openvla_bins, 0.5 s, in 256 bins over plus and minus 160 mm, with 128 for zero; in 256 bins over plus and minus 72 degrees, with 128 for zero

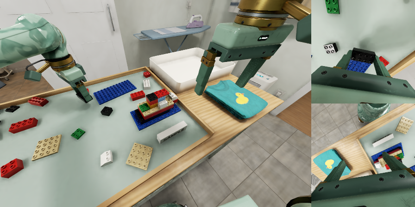R 161 -45 254, 0 69 72, -97 18 -17, 110. L -299 -37 428, 0 70 72, -82 -41 40, 62. Base. Head -14 46. Camera 352, 0 -69 -72

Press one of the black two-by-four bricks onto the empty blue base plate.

128 128 128 128 128 128 255 161 108 160 127 146 148 122 128 128 128 128 128
